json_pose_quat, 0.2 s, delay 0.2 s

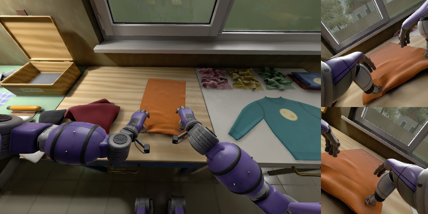R 445 -94 813, 30 11 -95, 95 2 31, 75, tips 16 2 124, 21 91 126, 4 92 125, -13 92 122. L 430 73 811, 35 -16 -92, -92 11 -37, 51, tips 15 -14 124, 21 -81 125, 4 -80 125, -12 -81 122. Base. Head 0 53. Camera 164 0 1293, 61 0 -79, 0 -100 0
{"right": {"position": [0.445, -0.094, 0.813], "rotation": [0.071, 0.685, 0.710, 0.149], "gripper": 0.075, "thumb": [0.016, 0.002, 0.124], "index": [0.021, 0.091, 0.126], "middle": [0.004, 0.092, 0.125], "ring": [-0.013, 0.092, 0.122]}, "left": {"position": [0.430, 0.073, 0.811], "rotation": [0.082, -0.643, 0.739, -0.181], "gripper": 0.051, "thumb": [0.015, -0.014, 0.124], "index": [0.021, -0.081, 0.125], "middle": [0.004, -0.080, 0.125], "ring": [-0.012, -0.081, 0.122]}, "base": [0.000, 0.000, 0.000], "head": [0.000, 0.919]}

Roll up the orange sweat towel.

{"right": {"position": [0.444, -0.093, 0.814], "rotation": [0.067, 0.690, 0.706, 0.143], "gripper": 0.067, "thumb": [0.015, 0.006, 0.124], "index": [0.021, 0.087, 0.126], "middle": [0.004, 0.087, 0.125], "ring": [-0.013, 0.088, 0.122]}, "left": {"position": [0.432, 0.074, 0.811], "rotation": [0.071, -0.641, 0.746, -0.166], "gripper": 0.074, "thumb": [0.014, 0.003, 0.124], "index": [0.021, -0.086, 0.125], "middle": [0.004, -0.087, 0.126], "ring": [-0.012, -0.088, 0.122]}}
